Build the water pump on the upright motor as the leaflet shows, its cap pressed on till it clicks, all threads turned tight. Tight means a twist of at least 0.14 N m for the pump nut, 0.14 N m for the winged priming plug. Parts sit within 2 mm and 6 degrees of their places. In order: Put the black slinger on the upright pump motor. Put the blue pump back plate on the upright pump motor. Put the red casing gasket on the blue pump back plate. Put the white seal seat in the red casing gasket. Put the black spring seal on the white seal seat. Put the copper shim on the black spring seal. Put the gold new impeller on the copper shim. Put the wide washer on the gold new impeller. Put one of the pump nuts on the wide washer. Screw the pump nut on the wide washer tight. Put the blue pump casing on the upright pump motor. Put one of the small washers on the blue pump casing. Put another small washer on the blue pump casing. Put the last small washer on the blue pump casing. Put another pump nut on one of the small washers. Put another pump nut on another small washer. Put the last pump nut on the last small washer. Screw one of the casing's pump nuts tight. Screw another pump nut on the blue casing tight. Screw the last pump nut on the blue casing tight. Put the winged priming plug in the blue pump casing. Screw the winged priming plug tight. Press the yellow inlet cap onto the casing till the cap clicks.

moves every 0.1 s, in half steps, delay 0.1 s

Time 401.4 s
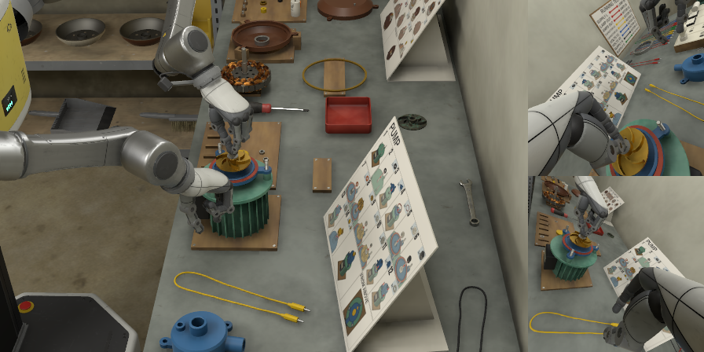C536 R461757565500600500575500566013t515530634i516571635m507547581r489543572e371675507 L470764634504600497425505566000t518455632i518444634m507452568r489453560e439686737

L496516502t502478490i505523487m500500502r500501502
L496508500502502502500t499498499i501503497m500503505r500503507
L496504502t498511502i499488501m500501510r500501508
L496502502t497514502i498486501r500501506
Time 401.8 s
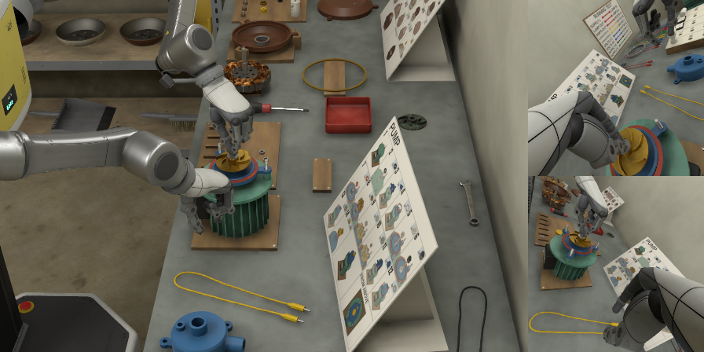C536 R462757564500600500575500566013t515530634i516572635m507547581r489543572e371675507 L470764634503600498427504568000t518456632i518442634m507454574r489456566e439686737

Lt498515502i498485502m500499505r500501505
Lt499510501i499494501m500500502
Lt500502500i500499500m500500502
Lt500498500i500502500
